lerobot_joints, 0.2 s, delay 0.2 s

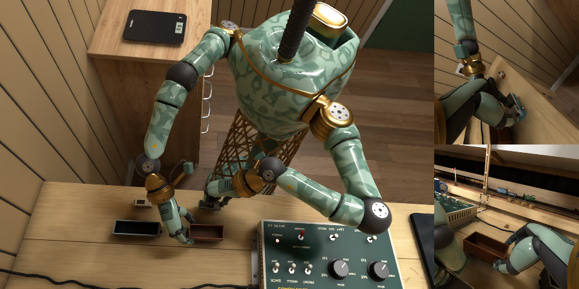R joints 108 -16 18 49 -125 41 125, 465 131 37, -32 46 -83, 70 70 12, 18, tips 12 17 104, 12 60 105, 5 37 60. L joints 94 60 87 136 -121 -61 36, 377 117 47, 19 9 -98, -71 70 -7, 8, tips 13 -20 105, 14 -45 106, 5 -37 60. Torso joints 673. Camera 574 258 760, -39 -32 -86, -73 68 8
{"right_j1.pos": 107.6, "right_j2.pos": -16.4, "right_j3.pos": 18.0, "right_j4.pos": 48.9, "right_j5.pos": -125.1, "right_j6.pos": 41.3, "right_j7.pos": 124.7, "right_grip.pos": 23, "right_thumb_x.pos": 12.4, "right_thumb_y.pos": 17.5, "right_thumb_z.pos": 104.3, "right_index_x.pos": 12.3, "right_index_y.pos": 60.1, "right_index_z.pos": 105.0, "right_middle_x.pos": 5.4, "right_middle_y.pos": 36.8, "right_middle_z.pos": 59.8, "left_j1.pos": 94.4, "left_j2.pos": 60.5, "left_j3.pos": 87.2, "left_j4.pos": 135.9, "left_j5.pos": -120.7, "left_j6.pos": -60.5, "left_j7.pos": 36.1, "left_grip.pos": 10, "left_thumb_x.pos": 12.5, "left_thumb_y.pos": -20.4, "left_thumb_z.pos": 104.7, "left_index_x.pos": 13.7, "left_index_y.pos": -44.7, "left_index_z.pos": 105.8, "left_middle_x.pos": 5.4, "left_middle_y.pos": -36.7, "left_middle_z.pos": 60.5, "t1.pos": 672.9}

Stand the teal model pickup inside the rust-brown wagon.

{"right_j1.pos": 107.6, "right_j2.pos": -16.4, "right_j3.pos": 18.0, "right_j4.pos": 48.9, "right_j5.pos": -125.1, "right_j6.pos": 41.3, "right_j7.pos": 124.7, "right_grip.pos": 4, "right_thumb_x.pos": 12.5, "right_thumb_y.pos": 20.1, "right_thumb_z.pos": 104.2, "right_index_x.pos": 12.5, "right_index_y.pos": 57.7, "right_index_z.pos": 104.9, "right_middle_x.pos": 5.3, "right_middle_y.pos": 36.6, "right_middle_z.pos": 60.3, "left_j1.pos": 100.9, "left_j2.pos": 61.9, "left_j3.pos": 89.7, "left_j4.pos": 130.6, "left_j5.pos": -108.4, "left_j6.pos": -61.3, "left_j7.pos": 27.1, "left_grip.pos": 0, "left_thumb_x.pos": 12.7, "left_thumb_y.pos": -25.0, "left_thumb_z.pos": 103.8, "left_index_x.pos": 14.1, "left_index_y.pos": -44.5, "left_index_z.pos": 104.7, "left_middle_x.pos": 5.4, "left_middle_y.pos": -36.7, "left_middle_z.pos": 60.6, "t1.pos": 672.9}
